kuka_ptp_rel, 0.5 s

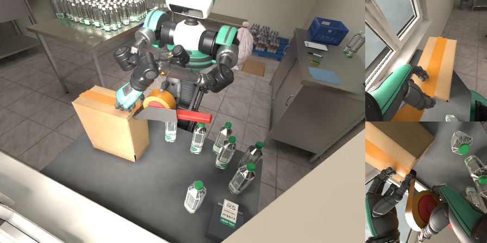R joints 80 5 -69 99 24 -96 -107, 547 97 381, 100 8 2, 1 7 -100, 96, tips 1 -12 121, 21 108 121, 3 107 122, -15 102 120, -30 92 108. L joints 88 11 -56 58 84 -91 8, 553 -19 336, -43 -7 -90, -67 69 26, 56, tips 15 -11 125, 24 -83 125, 7 -81 125, -10 -40 66, -21 -39 60. Torso joints 292. Base. Camera 974 341 792, -66 -23 -72, -40 91 8

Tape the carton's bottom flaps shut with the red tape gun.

R: PTP_REL {A1 -1.63, A2 0.08, A3 -3.60, A4 -0.72, A5 -2.31, A6 1.32, A7 0.49}
R: GRIP(89.3)
L: PTP_REL {A1 0.04, A2 -0.10, A3 -0.02, A4 -0.17, A5 -0.01, A6 0.01, A7 -0.06}
L: GRIP(60.0)
L: SET_middle({middle_x -0.7, middle_y -2.3, middle_z -0.1})
